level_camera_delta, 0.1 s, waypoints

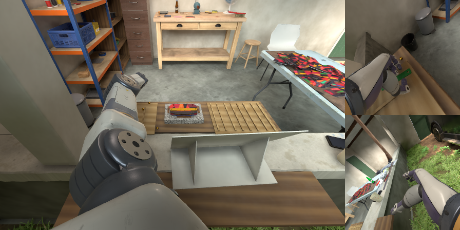R 540 335 -156, 30 30 91, 95 1 -32, 96, tips 15 -12 123, 21 106 124, 4 106 125, -13 107 122, -28 104 102. L -276 606 775, 1 100 0, 99 -1 -15, 17, tips 18 -24 106, 17 -69 107, 6 -43 74, -10 -40 66, -21 -39 60. Base. Head 62 41. Camera 617, 0 66 75, 100 0 0

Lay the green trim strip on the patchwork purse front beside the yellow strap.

R500499500 L500510500500501501499t500500500i500500500m500499498r500501499l500500499 B500500500 E499500
